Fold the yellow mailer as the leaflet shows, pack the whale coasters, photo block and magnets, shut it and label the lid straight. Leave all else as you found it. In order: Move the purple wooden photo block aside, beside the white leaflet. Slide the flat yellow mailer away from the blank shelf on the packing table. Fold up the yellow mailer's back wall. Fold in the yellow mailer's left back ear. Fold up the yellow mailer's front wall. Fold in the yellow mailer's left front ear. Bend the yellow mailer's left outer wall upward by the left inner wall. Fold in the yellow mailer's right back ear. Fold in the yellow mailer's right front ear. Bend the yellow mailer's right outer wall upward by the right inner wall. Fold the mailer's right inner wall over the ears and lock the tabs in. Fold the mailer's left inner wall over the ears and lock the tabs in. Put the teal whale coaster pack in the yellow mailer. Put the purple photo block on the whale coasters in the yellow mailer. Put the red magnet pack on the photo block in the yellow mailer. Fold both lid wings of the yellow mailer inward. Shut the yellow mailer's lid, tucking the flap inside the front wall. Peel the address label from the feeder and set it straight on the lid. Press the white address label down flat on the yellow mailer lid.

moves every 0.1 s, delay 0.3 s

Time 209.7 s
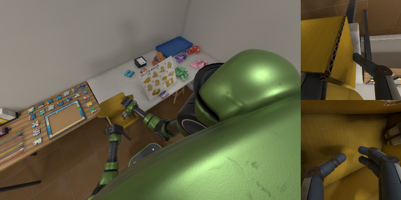C560 R442727338456586474432449448024t500482643i512523646m488523647e520655290 L414726316484585550407504463004t500511644i512487644m488491644e446658212

R501504498
R499492498500500499500t500459503
R490480495501499497500i500501500 Lt500482492i500509498m500517491
R479471491503497495500 L500499499501500501500
R469467486503496494500t500481499 Lm500518489
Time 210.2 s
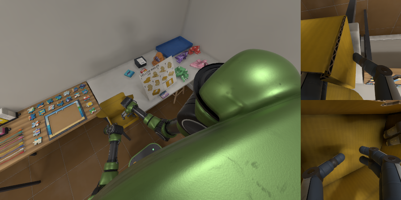C560 R441725338456586474432449448032t500476644i512526647m488525647e520655290 L414726316484585550407505463004t500510644i512487644m488491644e446657212

R464467483504496495500t500510501
R464476481502498496500t500526500 L501501498500500500500
R466485480501499498500t500528499
R468493480t500519498 L501501499
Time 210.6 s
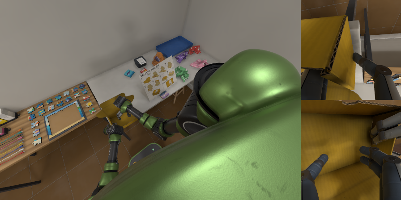C560 R434716333463589475430455444066t500442646i512526647m488526647e516655289 L414726315484585550407504463004t500510644i512487645m488491644e446657210

R470496482
R480498488
R491499493
hold
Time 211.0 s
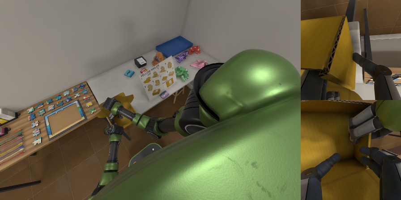C560 R422711327466591476430458442038t500471646i512526647m488526647e507652291 L415726315484585550407504463004t500510644i512486645m488491644e447657210

Lt500483492i500509497m500519489
hold
hold
hold
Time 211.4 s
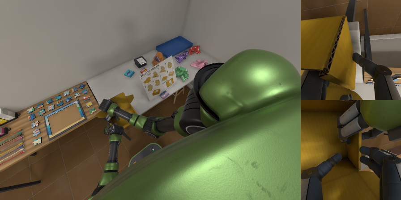C560 R418710324465591476430458442036t500472645i512526647m488526647e503651291 L415726315484585550407504463004t500510644i512486645m488491644e447657210

R501500500
Li500508498m500520488
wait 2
R501504501
R502509501500499500500
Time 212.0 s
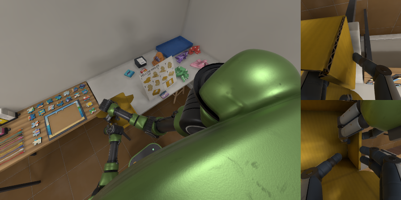C560 R418710324465591476430458442036t500472645i512526647m488526647e503651291 L415726315484585550407504463004t500510644i512486646m488491644e447657210

R502512501 L501501500
R501512501 Lt500484493m500521487
R502512500
R502514500501500499500i500498500 L500501500
R503517501502500498500i500496500
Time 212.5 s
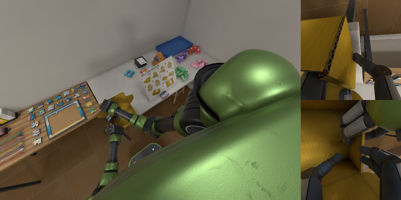C560 R418713325465591475430458442037t500472645i512527647m488526647e503650292 L415726315484585550407504463004t500510644i512486646m488491644e447657210

R504518501i500493500m500495500
R504518500i500490500m500492500
R503517500502501496500i500486500m500489499
R503516499i500483500m500486499
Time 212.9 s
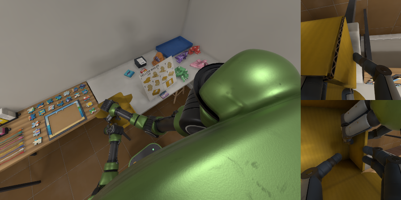C560 R417714326464590475432456442043t500472645i512533646m488532647e502650293 L414727316484585550407504463004t500510644i512486646m488492643e446657211

R503515499503501495500i500481499m500484498
Ri500479499m500482498
Ri500477498m500481498
R503516499i500476498m500480497
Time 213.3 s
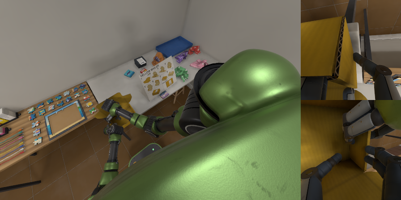C560 R417715327463589474432455442046t500472645i512537647m488535647e503651293 L413727316484585550407504463004t500511645i512486646m488492643e446658212

Ri500476497m500480497
Ri500476497m500480497
Ri500476497m500481497
Ri500477497m500482497
